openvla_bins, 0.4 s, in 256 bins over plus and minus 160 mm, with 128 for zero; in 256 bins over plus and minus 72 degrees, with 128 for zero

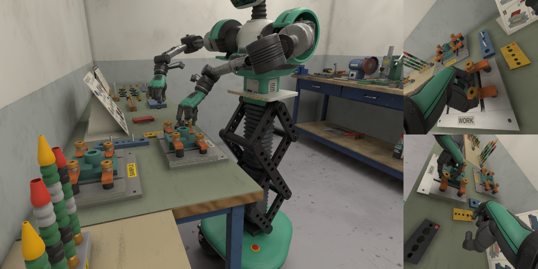R -190 -148 1178, 1 95 32, -13 32 -94, 19, tips 16 23 107, 17 71 108, 6 44 74, -10 40 66, -22 39 59. L -56 -45 1018, 0 94 34, 81 -20 55, 33, tips 15 -23 125, 24 -71 126, 6 -71 126, -10 -40 66, -21 -39 59. Base. Camera 381, -1 -94 -33

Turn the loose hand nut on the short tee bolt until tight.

128 128 128 128 128 128 52 128 128 128 128 128 128 128 128 128 128 128 128 128 128 128 128 127 129 128 60 104 88 128 128 128 128 128 128 128 128 128 128 128 128 128 128 128 128 128 128
